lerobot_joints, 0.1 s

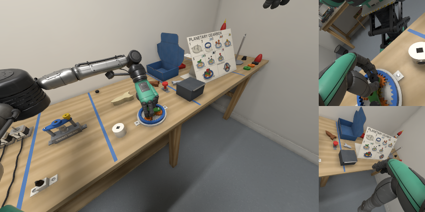R joints 137 41 -71 91 -90 101 -137, 520 -141 388, 0 1 -100, 99 16 1, 96, tips 15 -12 123, 21 106 124, 4 106 125, -13 107 122, -28 104 102. L joints 112 45 -98 80 131 -95 -102, 512 183 56, 0 0 -100, 74 67 0, 16, tips 16 -30 124, 25 -61 125, 6 -62 125, -10 -43 56, -22 -41 51. Torso joints 141. Base. Camera 205 24 384, 72 23 -66, 25 -97 -7
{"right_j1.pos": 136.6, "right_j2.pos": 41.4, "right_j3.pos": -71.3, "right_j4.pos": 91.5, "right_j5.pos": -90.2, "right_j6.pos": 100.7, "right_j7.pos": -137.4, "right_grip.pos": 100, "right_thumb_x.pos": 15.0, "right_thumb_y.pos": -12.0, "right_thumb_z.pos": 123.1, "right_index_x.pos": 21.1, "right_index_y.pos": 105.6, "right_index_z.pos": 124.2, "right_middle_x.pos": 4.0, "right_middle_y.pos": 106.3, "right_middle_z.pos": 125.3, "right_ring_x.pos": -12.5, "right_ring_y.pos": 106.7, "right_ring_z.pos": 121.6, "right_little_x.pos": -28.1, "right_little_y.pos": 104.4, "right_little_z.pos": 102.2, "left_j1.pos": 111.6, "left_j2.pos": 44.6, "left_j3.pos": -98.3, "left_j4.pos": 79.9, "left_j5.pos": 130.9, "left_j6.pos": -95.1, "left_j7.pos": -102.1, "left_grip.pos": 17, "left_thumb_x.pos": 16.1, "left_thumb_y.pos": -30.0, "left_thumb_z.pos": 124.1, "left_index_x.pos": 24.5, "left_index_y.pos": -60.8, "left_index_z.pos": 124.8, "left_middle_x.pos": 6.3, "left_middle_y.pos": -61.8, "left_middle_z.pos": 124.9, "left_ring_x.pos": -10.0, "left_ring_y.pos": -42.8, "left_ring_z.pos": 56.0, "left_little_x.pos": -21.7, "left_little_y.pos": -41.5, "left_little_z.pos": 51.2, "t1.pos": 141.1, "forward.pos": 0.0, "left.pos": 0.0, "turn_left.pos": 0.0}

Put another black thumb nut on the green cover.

{"right_j1.pos": 136.6, "right_j2.pos": 41.3, "right_j3.pos": -71.3, "right_j4.pos": 91.4, "right_j5.pos": -90.2, "right_j6.pos": 100.7, "right_j7.pos": -137.3, "right_grip.pos": 100, "right_thumb_x.pos": 14.9, "right_thumb_y.pos": -12.0, "right_thumb_z.pos": 123.1, "right_index_x.pos": 21.1, "right_index_y.pos": 105.6, "right_index_z.pos": 124.2, "right_middle_x.pos": 3.9, "right_middle_y.pos": 106.3, "right_middle_z.pos": 125.3, "right_ring_x.pos": -12.6, "right_ring_y.pos": 106.7, "right_ring_z.pos": 121.6, "right_little_x.pos": -28.2, "right_little_y.pos": 104.3, "right_little_z.pos": 102.2, "left_j1.pos": 111.6, "left_j2.pos": 47.1, "left_j3.pos": -98.0, "left_j4.pos": 82.2, "left_j5.pos": 130.9, "left_j6.pos": -91.6, "left_j7.pos": -96.2, "left_grip.pos": 18, "left_thumb_x.pos": 16.1, "left_thumb_y.pos": -29.0, "left_thumb_z.pos": 124.1, "left_index_x.pos": 24.5, "left_index_y.pos": -61.7, "left_index_z.pos": 124.8, "left_middle_x.pos": 7.3, "left_middle_y.pos": -62.8, "left_middle_z.pos": 124.9, "left_ring_x.pos": -10.1, "left_ring_y.pos": -43.1, "left_ring_z.pos": 55.8, "left_little_x.pos": -21.1, "left_little_y.pos": -41.1, "left_little_z.pos": 51.5, "t1.pos": 141.0, "forward.pos": 0.1, "left.pos": -0.1, "turn_left.pos": 0.0}
